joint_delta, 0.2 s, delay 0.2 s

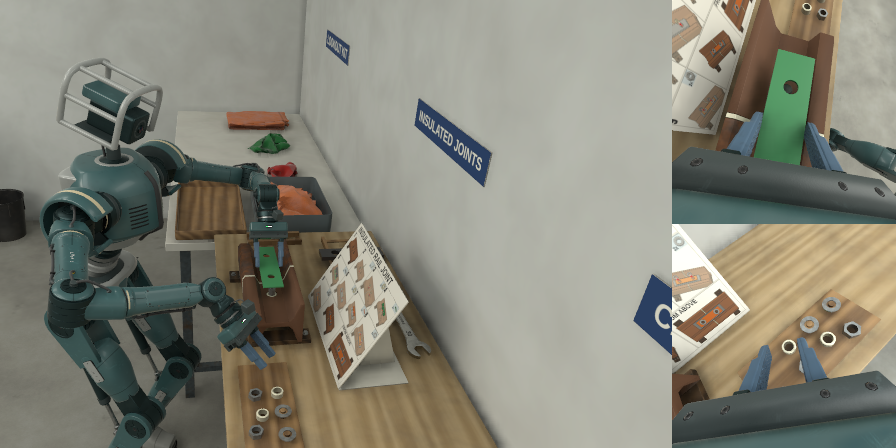R joints 84 60 -96 107 -140 58 72, 583 -306 112, 72 -9 -69, -14 -99 -1, 36. L joints 71 41 -68 110 -99 68 -1, 474 53 154, 23 -53 -82, -91 -41 2, 57. Torso joints 394. Base. Camera 890 -1324 1018, -15 88 -45, 97 21 9

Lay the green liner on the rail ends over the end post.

L497499498497497497498488 B500500500
